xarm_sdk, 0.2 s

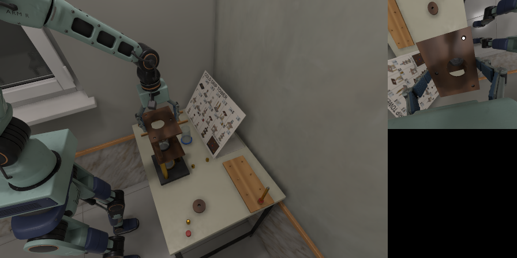R 444 121 323, 0 0 -100, -99 -17 0, 121. Base. Camera 472 -429 874, 12 66 -74, 97 -23 -4
arm.set_servo_cartesian([443.6, 120.8, 323.3, -179.9, 0.1, -80.2])
arm.set_gripper_position(745)
base.move(0.0, 0.0, 0.0)

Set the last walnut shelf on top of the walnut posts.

arm.set_servo_cartesian([443.7, 120.7, 315.5, -179.8, 0.0, -80.1])
arm.set_gripper_position(687)
